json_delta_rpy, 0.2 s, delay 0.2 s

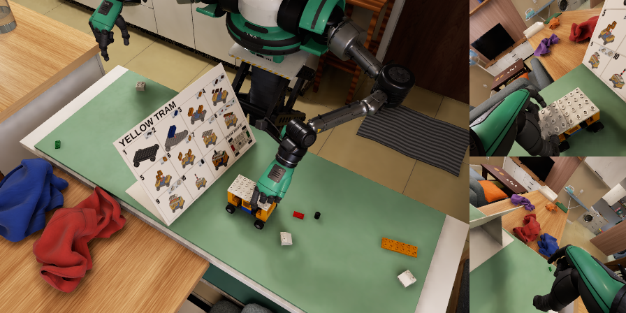R 500 -247 335, 0 0 -100, 100 2 0, 47, tips 15 4 124, 15 89 125, 6 43 74, -10 40 66, -21 39 59. L 580 306 113, -4 -12 -99, -100 2 4, 40, tips 16 -10 116, 15 -85 117, 6 -45 63, -10 -43 56, -22 -42 51. Base. Camera 1110 548 1017, -53 -33 -78, -53 84 0

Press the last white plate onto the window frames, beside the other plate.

{"left": {"position": {"x": -0.7, "y": -0.4, "z": 3.0}, "rotation": {"roll": 0.3, "pitch": -0.4, "yaw": 0.5}, "grip": 0.35, "thumb": {"thumb_x": 0.1, "thumb_y": -6.7, "thumb_z": -10.2}, "middle": {"middle_x": 0.0, "middle_y": 2.0, "middle_z": 11.1}, "ring": {"ring_x": 0.1, "ring_y": 3.1, "ring_z": 10.3}, "little": {"little_x": 0.7, "little_y": 3.0, "little_z": 7.9}}}
